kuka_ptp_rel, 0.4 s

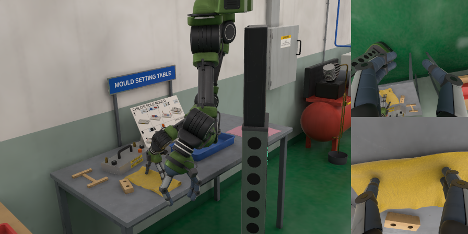R joints -57 14 61 -41 -76 -83, 385 119 17, 0 0 -100, -87 50 0, 126, tips 0 -75 146, 12 74 146, -12 74 147. L joints 98 20 99 32 -94 134, 66 749 296, 0 0 -100, 74 67 0, 54, tips 0 36 145, 12 -35 146, -12 -36 146. Torso joints 830. Base. Camera -187 1606 833, 27 -91 -30, -96 -27 -5

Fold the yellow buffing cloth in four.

R: PTP_REL {A1 -0.02, A2 -1.70, A3 3.49, A4 0.23, A5 -1.79, A6 -0.61}
L: GRIP(54.1)
